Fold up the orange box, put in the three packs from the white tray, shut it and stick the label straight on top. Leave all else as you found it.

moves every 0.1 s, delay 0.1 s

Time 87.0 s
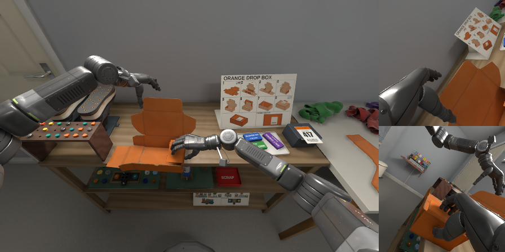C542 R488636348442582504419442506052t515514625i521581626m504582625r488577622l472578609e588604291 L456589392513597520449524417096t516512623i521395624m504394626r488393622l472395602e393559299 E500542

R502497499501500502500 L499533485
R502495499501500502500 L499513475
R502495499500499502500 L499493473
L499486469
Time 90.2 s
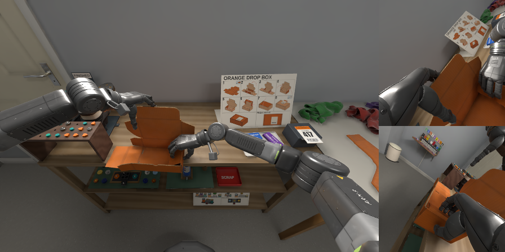C542 R487639348473596501404473506038t515522624i521573625m504576625r488576622l472575609e585590303 L455593364513597520449524417096t516512623i521394624m504394626r488393622l472395602e377560283 E500542

R502509499499500485500m500498500
R503506499500500491500t500503500i500498500m500498500l500498500
R502502499500500496500t500503500m500498500
Rl501498500
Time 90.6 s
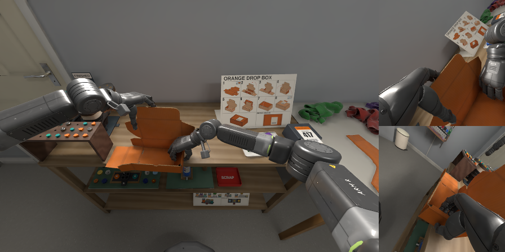C542 R488643348492600500400492506031t515526623i521571625m504574625r488576622l472572609e580585307 L455593364513597521449524417096t516512623i521394624m504394626r488393622l472395602e377559282 E500542

Rt500503500i500497500m500498500l501498500
Rt500504499m500498500r500499500l500498500
R501502499500500498500t501505499i499496500m500498500l500498500
R502507499500500493500t501507499i499495500m500497500l500498500e492493506
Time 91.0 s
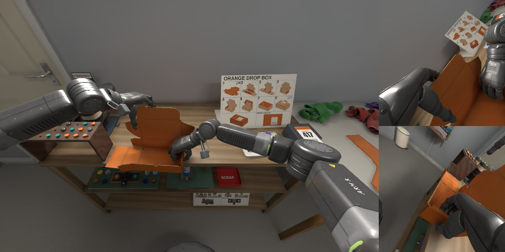C542 R489643348493600500400493506027t515528623i521569625m504571625r488576622l473569609e580584307 L455593364513597521449524417096t516512623i521394624m504394626r488393622l472395602e377559282 E500542

R503509499500500492500t501507499r500499500
R504507499t500508498i500495499m500497499r500498500l500498500
R505504499500500501500t500508498i500494499m500496500l500497500
R506501499500500504500t500508498i500494499r500498500
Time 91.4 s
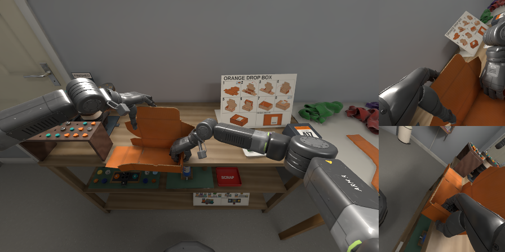C542 R490645348501600500400501506018t516533623i520565625m504568624r488574622l472567609e578582309 L455593364513597521449524417096t516512623i521394624m504394626r488393622l472395602e377559282 E500542

R506499499500500505500t500508498i500493498m500497500r500498500
R506497499501500505500t500508498i500491498m500497499l500498500
R505494499501500504500t500508498i500490497m500496499r500498500
R504493499t501510497i500490497m500496499r500498500l500498500
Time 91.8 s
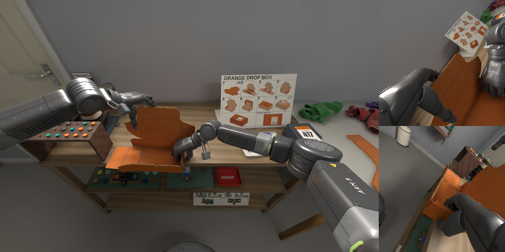C542 R491645348495600500400495506012t515537622i521564625m504565625r488572621l472564609e581584307 L455593364513597520449524417096t516512623i521394624m504394626r488393622l472395602e377559282 E500542

R502493499t501511497i500489497m500495499r500498500l500498500
R501494499500500499500t501512496i499489497r500497499
R500495499500500498500t501513495i499488496m500495498l501497499
R500497499500500498500t501513495i499487495m500495498r500498500l501497499
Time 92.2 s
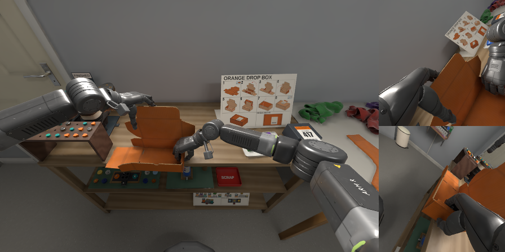C542 R492644348494600501400494506006t516540622i521561625m504562624r488569621l472563610e583584306 L455593364513597521449524417096t516512623i521394624m504394626r488393622l472395602e377559282 E500542

R500499500500500498500t501513495i500487495m500495498
R501502500500500498500t501514495i500486495r500499500l500499500 Li501500500
R506502500500499498500t501515494r500498500 L507499499
R516501501500498499500t501517493i499485494m501494498r500498500 L516499499
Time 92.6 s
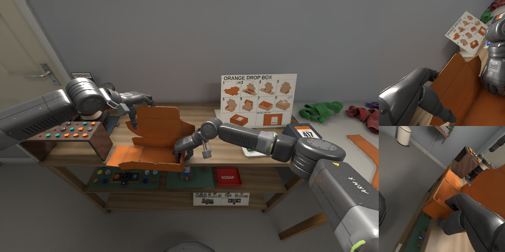C542 R492644348497600500400497506004t516541621i522560625m504561624r488567621l473561609e581583307 L455593364513597521449524417096t516512623i521394624m504394626r488393622l472395602e377559282 E500542

R527499504500497500500t501518492i498484494r500498500 L526499500
R534499505500496500500t501519491i498483493m500493497r500497499 L532499500
R536499505500496500500t501520491i498482493e518497493 L535499500
R536499505500496500500t502521490m500492497r500498500l500499500 L535498500
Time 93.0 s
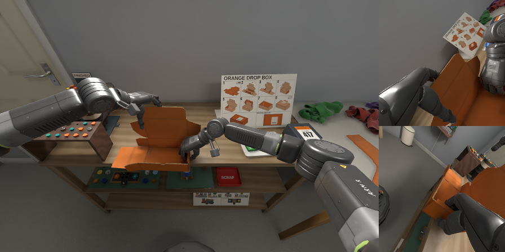C542 R501644349498600500400498502004t516541622i521560625m504560624r488564621l473561609e586583305 L463593364513597520449524417096t516512623i521395625m504394626r488393622l472395602e381560288 E500542

R536498506500496500500t502522490i499481492 L535499500i500498499
R536498506500495500500t502523489i500480491r500498500l500499500 L535499500
R536499505500495500500t503525488i501479491m501492497r500498500l500498500 L535499500e523499520
R536499505500496500500 L534499500
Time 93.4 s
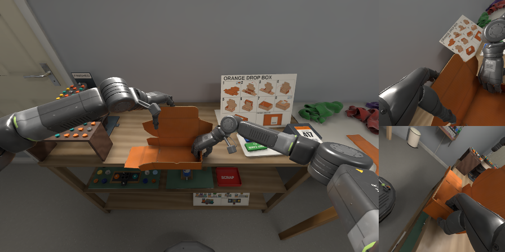C542 R514644352498600500400498496003t515541622i519560625m504560624r488562621l472560609e593582302 L476593365513597520449524417096t516512623i521396625m504394626r488393622l472395602e389561296 E500542

R536499505500496500500t502527486i499478490m501491496r500498500 L534498500
R536499506500496500500 L535499500i500497499
R533499505499496500500t502529485i496478490m500490496r500497499l500497499e508496496 L533499500
R531499505500497500500t502530484i498477489r500497499l500497499 L529499500i500497499
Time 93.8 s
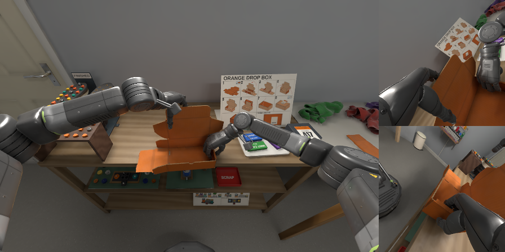C542 R528644354498600500400498490003t516541622i522559625m505560624r488561621l473560609e598582299 L490593365513597520449524417096t516512623i521397625m504394626r488393622l472395602e399561303 E500542

R525498503500497500500 L523498500i500497499
R520498502i502475488 L518499499
R512501501500498499500 L512499499501500500500
R505505500500499499500 L505499499i500501500
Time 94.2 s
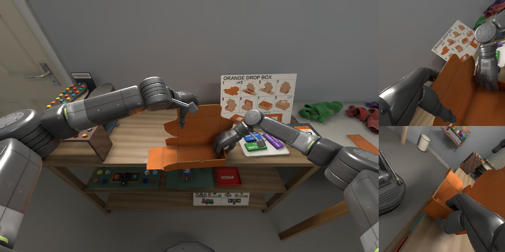C542 R539644356497600500401497486003t515541622i519559625m504559625r488559620l472558609e600581297 L500593365513597520449524417096t516512623i521393624m504394626r488393622l472395602e407561308 E500542

R500506499
hold
R499502499
hold
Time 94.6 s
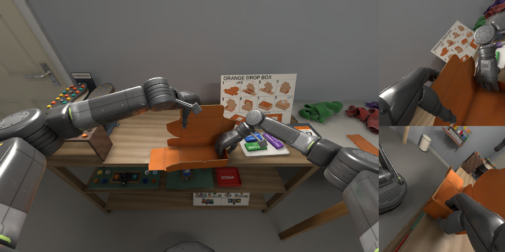C542 R540646356498600500401498486003t515541622i520559625m504559625r488559620l472558609e600582297 L501593366513597521449524418096t516512623i521394624m504394626r488393622l472395602e408561308 E500542

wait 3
L498499500
hold
L498499499
hold
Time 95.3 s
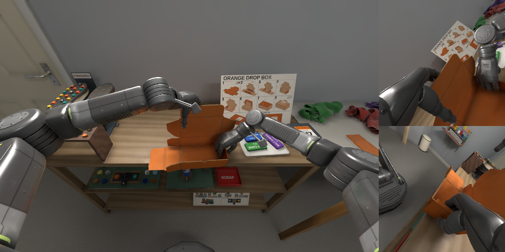C542 R540646357498600500401498485003t515541622i520559625m504559625r488559620l472558609e600582297 L501593366513597521449525418096t516512623i521394624m504394626r488393622l472395602e408562308 E500542

hold
Rt502529484m500490495
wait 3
R500499499
hold
Li501501500
R499499499t502528485l499500500 Li500500501
hold
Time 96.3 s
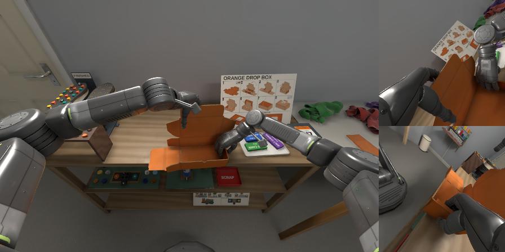C542 R540646356498600500401498486003t515541622i520559625m503559624r488559620l472558609e600582297 L501593366513597521449524418096t516512623i521394624m504394626r488393622l472395602e408562308 E500542

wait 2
R500499499
Rt501527486r500499500l501499500
Rt500514495i500488496m501496498l500499500
Rt500499500i500501500m500500501r500500499l499500500
Rm500501500r500501500l500501500
Rt500499500i500501500m500501500r500502500l500502500 Li500501500
Rt500499500i500501500m500502500r500503500l500503500
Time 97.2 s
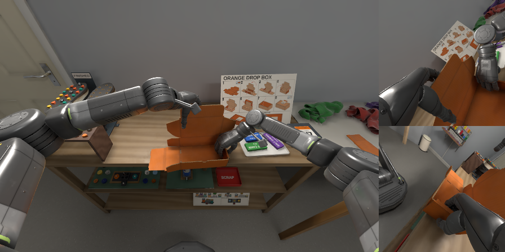C542 R540646356498600500401498486007t515539623i520561625m503561625r488560620l471559609e600582297 L501593366513597521449525418096t516512623i521394624m504394626r488393622l472395602e408562308 E500542

Rt500497500i500503500m500503500r500504500l500504500
Rt500489501i500507500m500508500r500507501l500509500 Li500499500
Rt500487501i501507499m501508499r500505501l500508500
Rt500489501i501506499m501507500l501506500
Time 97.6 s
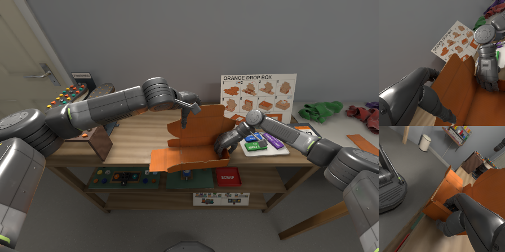C542 R540646356498600500401498486020t515532623i520567626m503567625r488566621l471566609e600582297 L501593366513597521449524418096t516512623i521394624m504394626r488393622l472395602e408562308 E500542

Rt500496501m501502501
Ri501504501m500498501
Rt500508499i500498500m500499500
Rt502521494i500490498m500496498r500499500l500498500
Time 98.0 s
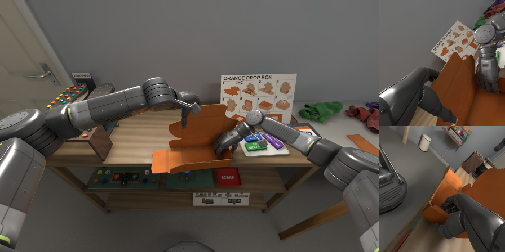C542 R541646356498600500401498486031t515525624i521573625m504570626r488568621l472570609e600582297 L501593366513597521449524418096t516512623i521394624m504394626r488393622l472395602e408562308 E500542

Rt503530489i499484496m500493497r500497499
Rt502523492m500494498l500499500
Rt500507498i500489497m500496499r500498500l500498500
Rt500498501i500495499m500498500r500500501l500497500
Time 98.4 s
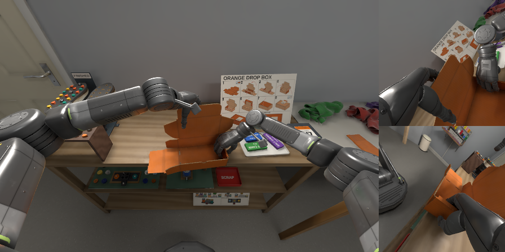C542 R541646356498600500401498486005t516545619i521564624m504565623r488565620l473568609e600582297 L501593366513597521449524418096t516512623i521394624m504394626r488393622l472395602e408562308 E500542

R498497499t500495502i500497500l500497500
Rt500494503i500499501m500500501l500497500
R498498499t500494503i500501501m500501501
hold
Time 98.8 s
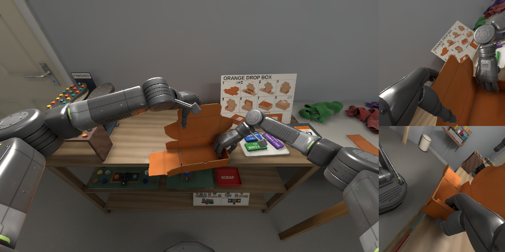C542 R540645356498600500401498486012t515537623i521564625m504565624r488566621l473565609e600582297 L501593366513597521449524418096t516512623i521394624m504394626r488393622l472395602e408562308 E500542

Rl500498500
hold
Rt500499500
hold
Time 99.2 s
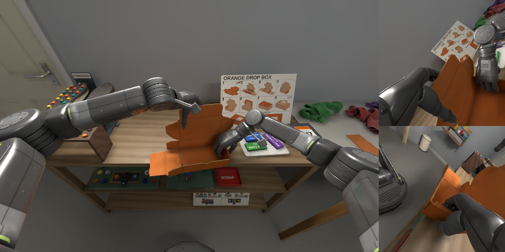C542 R540645356498600500401498486016t515534624i521565625m504566625r488566621l473563609e600582297 L501593366513597521449524418096t516512623i521394624m504394626r488393622l472395602e408562308 E500542

hold
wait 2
Ri499500500
Ri500501500
Rt500501500
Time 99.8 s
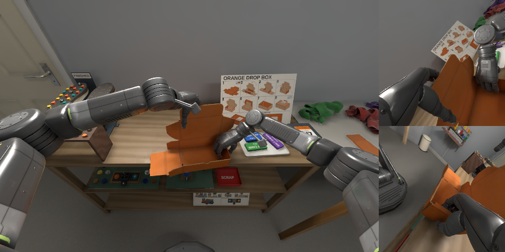C542 R540645356498600500401498486018t515532624i521566625m504566625r488566621l473563609e600582297 L501593366513597521449524418096t516512623i521394624m504394626r488393622l472395602e408562308 E500542

hold
hold
hold
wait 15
R500497500500500504500
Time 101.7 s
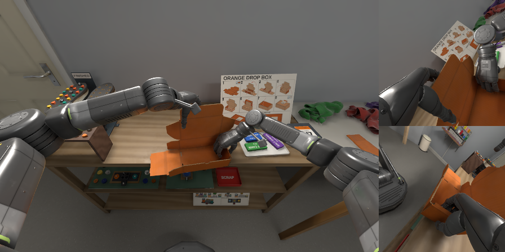C542 R540645356498600500401498486020t515531624i521566625m504566625r488566622l473563609e600582297 L501593366513597521449524418096t516512623i521394624m504394626r488393622l472395602e408562308 E500542

R502495501499500507500t500501500
R504493501498499510500t500499500m500501500
R504491501498499512500i500501500r500501500l500501500
R503489501498499513500t500499500i500502500m500502500r500502500l500502500
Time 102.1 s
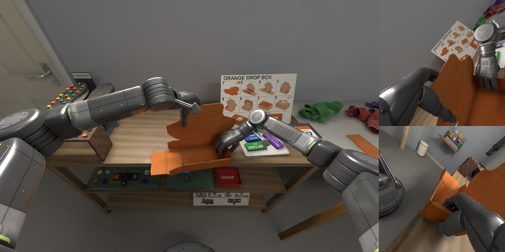C542 R541644357488599498402488485022t515530625i521567625m504567625r488566622l473563609e600583297 L501593366513597521449525418096t516512623i521394624m504394626r488393622l472395602e408562308 E500542

R503488501498500514500t500499500i500503500m500503500r500503500l500503500 Li500501500
R503488501498500515500t500498500i500504500m500504500r500504500l500504500
R504489500498500516500t500490499i500510500m500508500r500509500l500509500
R505491500498500517500t500488499i500512500m500508500r500509500l500510500
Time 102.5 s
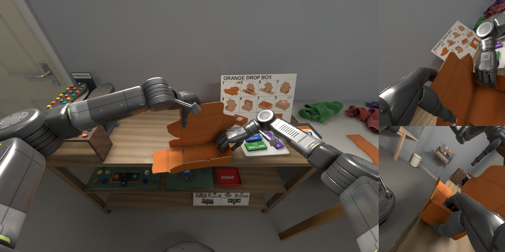C542 R541640357469595495406469485032t515524625i521572626m504572625r488571622l473568609e600586295 L501593366513597521449525418096t516512623i521394624m504394626r488393622l472395602e408562308 E500542

R507491500498500517500t500490499i500508500m500506500l500510500
R509494500497500515500t500494499i500501500m500503500r500501500
R510495500498500512500t500498499i500496500m500502500
R510498501498500510500t500503500m500500499
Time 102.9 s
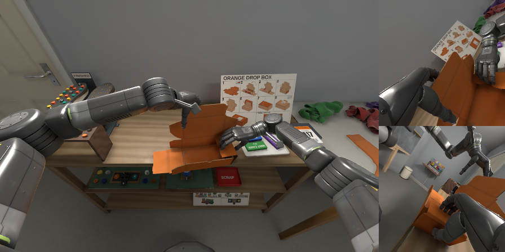C542 R544636358449586492416448487053t515512624i521580626m504580626r488578622l473579609e598590295 L501593366513597521449524418096t516512623i521394624m504394626r488393622l472395602e408562308 E500542

R510498501499500509500t500511500m500497500r500497500l500498500
R510498501499500508500m500497500
R511497501499500507500i500497500m500497500l500497500
R510496501498499507500t500506499i500496499m500495499r500498500l500497500
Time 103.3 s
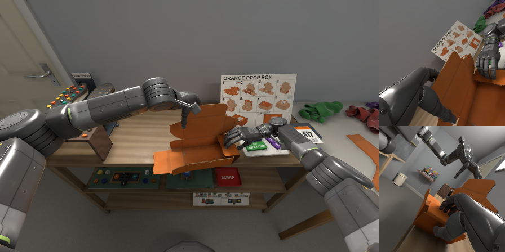C542 R548636358439578491423438488044t515519624i521578626m504579625r488575622l473577609e594591297 L501593366513597521449524418096t516512623i521394624m504394626r488393622l472395602e408562308 E500542

R510496500499499507500r500497500l500497500
R508496501499500506500t501505500i500497500
R507495500499500505500i500498500m500497500r500498500l500498500e469487519
R503494498499500503500t500504500i500498500e475490515
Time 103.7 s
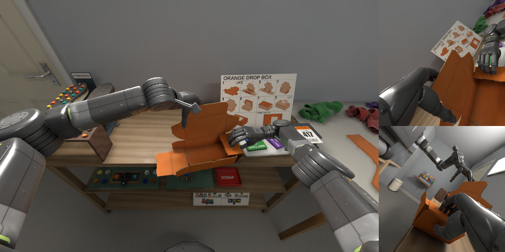C542 R552635359431572489429431489038t515522624i521575625m504575625r488572622l473574609e586589302 L501593366513597521449524418096t516512623i521394624m504394626r488393622l472395602e408561308 E500542

Ri500498500m500497500r500498500l500497500e488495507
R500497497500500500500r500497500
Rt500502500
Rl500499500
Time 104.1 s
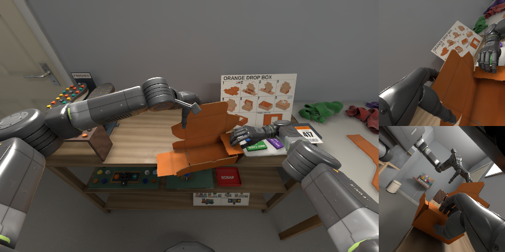C542 R553634359430570489431429489036t515523624i521574625m504574625r488570622l473571609e579587306 L501593365513597521449525418096t516512623i521394624m504394626r488393622l472395602e408561308 E500542

Rt500502500
Rt500502499i500501500m500499500
Rt500501499
hold
Rt500501500
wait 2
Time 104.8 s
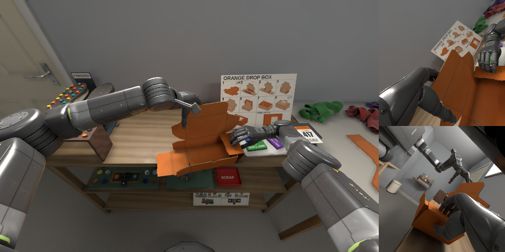C542 R553634359430570489430429489037t515521624i521574625m504573625r488569622l473571609e579587306 L501593365513597521449524418096t516512623i521394624m504394626r488393622l472395602e408561308 E500542

hold
Re495498503
L499499498 B501499500
R498498498 L498499498
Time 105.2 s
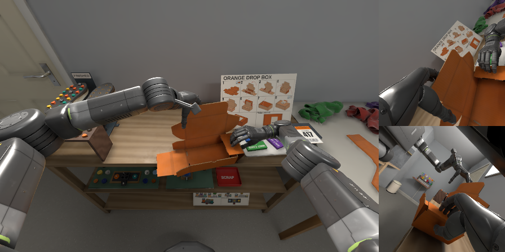C542 R553634359430570489430429489037t515521624i521574625m504573625r488569622l473571609e579587306 L501593365513597521449524418096t516512623i521394624m504394626r488393622l472395602e408561308 E500542

R498499498 L498499498 B501499500
hold
hold
hold
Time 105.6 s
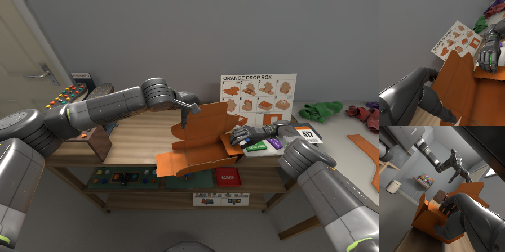C542 R552634359430570489430429489037t515521624i521574625m504573625r488569622l473571609e576586307 L500593365513597521449524418096t516512623i521394624m504394626r488393622l472395602e407562308 E500542

hold
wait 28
R499499499
R500502499500502500500e524514485
R500501497500503500500e540525470
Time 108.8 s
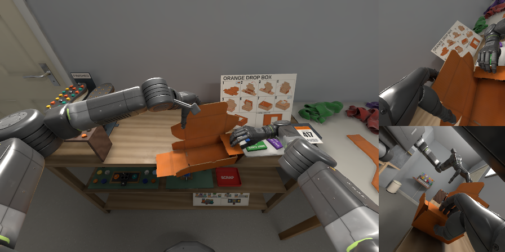C542 R552634359430571489430429489037t515521624i521574625m504573625r488569622l473571609e577586307 L500593365513597521449524418096t516512623i521394624m504394626r488393622l472395602e407562308 E500542

R501497494501505500500e544530463
R501496491501506499500e535526466
R499496491500506500500t500496500i500502500m500504500r500509500l500509500e522518475
R498498493500505500500t500495500e516512480
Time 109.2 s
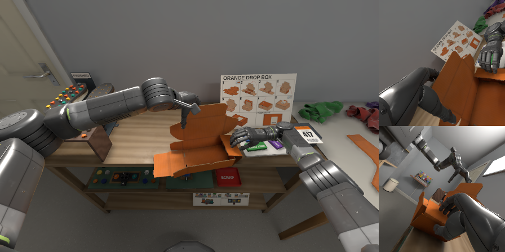C542 R552634357430571492430429492036t515522624i521574625m504572625r488569622l473571609e592596295 L500593365513597521449524418096t516512623i521394624m504394626r488393622l472395602e407562308 E500542

R498499493500505501500i500502500m500504500e514510483
R499499493500505501500
R499498494500504500500
R499498496500502500500
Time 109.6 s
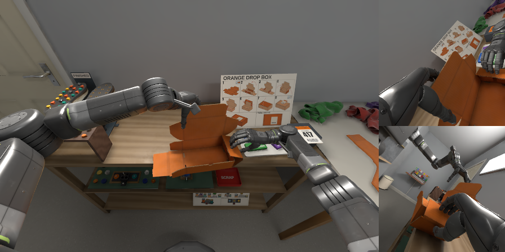C542 R552634355429571497429429497044t515517624i521576625m504577625r488577622l473579609e598600287 L500593365513597521449524418096t516512623i521394624m504394626r488393622l472395602e407562308 E500542

hold
hold
hold
hold
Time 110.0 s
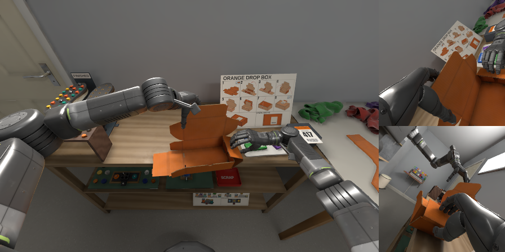C542 R552634355429571499429429499045t515517624i521577625m504577625r488578622l473580609e599601285 L500593365513597521449524418096t516512623i521394624m504394626r488393622l472395602e407562308 E500542

hold
R498499498 L498499498
R497499497 L497499497 B502498500
R495499495 L495499495 B504496500
R494499494 L494499494 B506494500
R493499492 L493499493 B507493500
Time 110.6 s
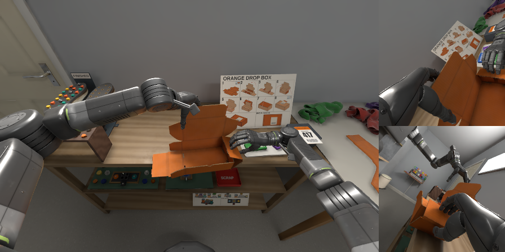C542 R552634354429571499429429499045t515517624i521577625m504577625r488578622l473580609e600601285 L500593365513597521449525418096t516512623i521394624m504394626r488393622l472395602e407562308 E500542

R492498491 L491499491 B508492500
R490499489 L490499488 B509491500
R488499488 L488499488 B511490500
R487499487 L487499487 B512489500
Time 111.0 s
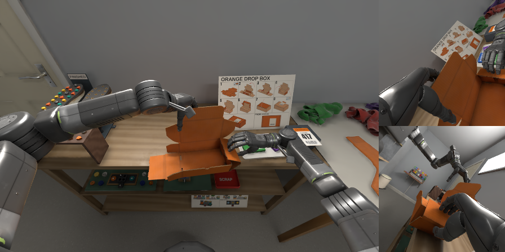C542 R548634351429571499429429499045t515517624i521577625m504577625r488578622l473580609e602603281 L496593361513597521449525418096t516512623i521394624m504394626r488393622l472395602e403562306 E500542

R488499488 L487499488 B512488500
R488499487 L487499487 B511488500
R488499487 L488499487 B511489500
R489498488 L489499487 B510490500
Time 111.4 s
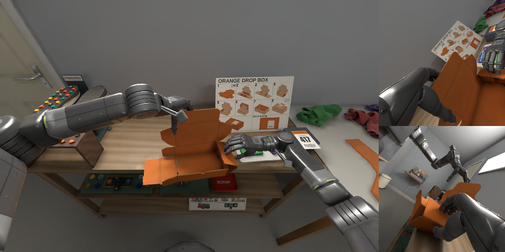C542 R544634346429571499429429499045t515517624i521577625m504577625r488578622l473580609e604606276 L492593357513597521449525418096t516512623i521394624m504394626r488393622l472395602e398562302 E500542

R489498489 L489499489 B510490500
R490499491 L490499491 B509491500
R492499492 L492499492 B507493500
R494499494 L494499494 B505495500
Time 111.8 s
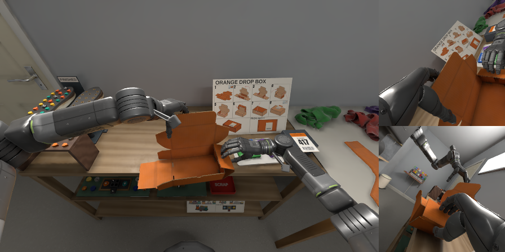C542 R540634342429571499429429499045t515517624i521577625m504577625r488578622l473580609e605607273 L488593353513597521449525418096t516512623i521394624m504394626r488393622l472395602e393562300 E500542

R495498495 L495499495 B504497500
R497499496 L497499496
hold
hold
